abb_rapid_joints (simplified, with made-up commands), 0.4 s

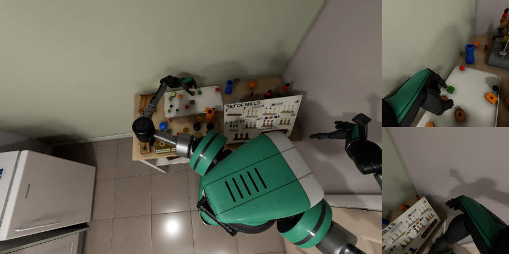R joints 23 133 38 129 130 -65 99, 328 -109 439, 16 52 -84, 87 -47 -13, 96, tips 15 -12 123, 21 106 124, 4 106 125, -13 107 122, -28 104 102. L joints 91 112 -98 95 127 -48 -26, 364 550 97, 5 -36 -93, -100 -5 -3, 18, tips 16 -24 125, 15 -72 126, 7 -43 74, -10 -40 66, -21 -39 60. Torso joints 276. Base. Camera -104 110 1070, 24 28 -93, 59 -80 -9
T_ROB_R: MoveAbsJ [23.1,133.2,38.2,129.4,130.0,-65.0,99.2], v10, fine, tool0;
T_ROB_R: g_MoveTo 96.0;
T_ROB_R: Set_thumb [15.0,-12.0,123.1];
T_ROB_R: Set_index [21.1,105.6,124.2];
T_ROB_R: Set_middle [4.0,106.3,125.3];
T_ROB_R: Set_ring [-12.5,106.7,121.6];
T_ROB_R: Set_little [-28.2,104.4,102.2];
T_ROB_L: MoveAbsJ [91.1,112.3,-98.1,94.5,127.2,-48.0,-25.7], v10, fine, tool0;
T_ROB_L: g_MoveTo 18.4;
T_ROB_L: Set_thumb [15.5,-24.2,124.8];
T_ROB_L: Set_index [15.4,-71.9,125.9];
T_ROB_L: Set_middle [6.5,-43.2,74.0];
T_ROB_L: Set_ring [-9.5,-39.8,66.0];
T_ROB_L: Set_little [-21.4,-39.1,59.6];
Set_torso [275.8];
Set_base [0.0,0.0,0.0];

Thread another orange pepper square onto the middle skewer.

T_ROB_R: MoveAbsJ [23.0,133.2,38.2,129.4,130.0,-65.0,99.2], v10, fine, tool0;
T_ROB_R: Set_thumb [14.9,-12.0,123.1];
T_ROB_L: MoveAbsJ [86.6,115.1,-100.0,90.3,120.6,-39.8,-22.7], v300, fine, tool0;
T_ROB_L: g_MoveTo 26.3;
T_ROB_L: Set_thumb [15.0,-17.8,124.7];
T_ROB_L: Set_index [15.2,-75.3,125.8];
T_ROB_L: Set_ring [-9.6,-39.8,66.0];
T_ROB_L: Set_little [-21.2,-39.4,59.7];
